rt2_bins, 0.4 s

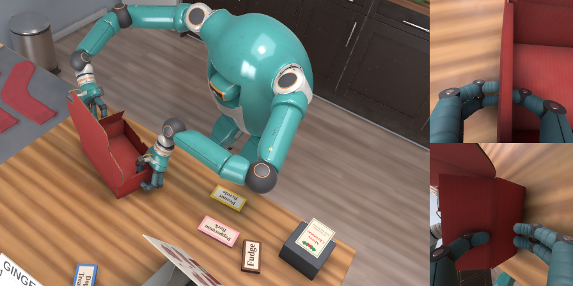R 552 -158 70, 13 79 -60, 12 -61 -78, 36, tips 0 -27 129, 12 26 131, -12 26 131. L 549 100 15, 44 -5 -90, -3 -100 5, 4, tips 0 12 128, 12 -10 129, -12 -10 129. Base. Camera 1001 817 1128, -50 -48 -72, -77 63 12

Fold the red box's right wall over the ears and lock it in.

0 128 135 128 112 128 126 181 128 128 128 128 128 128 128 128 128 128 128 128 128 128 128 255 128 128 128 128 128 128 128 128 128 128 128 128
